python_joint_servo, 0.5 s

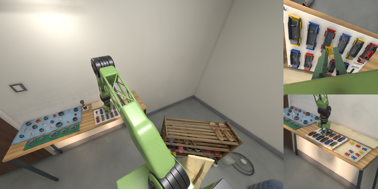R joints -10 58 97 0 24 -23, 890 149 59, 0 0 -100, -54 84 0, 19. Torso joints 816. Base. Camera 17 155 930, 71 -36 -61, -45 -89 0
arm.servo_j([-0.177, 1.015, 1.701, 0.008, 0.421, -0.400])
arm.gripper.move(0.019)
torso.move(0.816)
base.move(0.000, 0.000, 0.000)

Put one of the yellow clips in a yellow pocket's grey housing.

arm.servo_j([-0.282, 1.036, 1.670, 0.006, 0.426, 0.254])
arm.gripper.move(0.015)
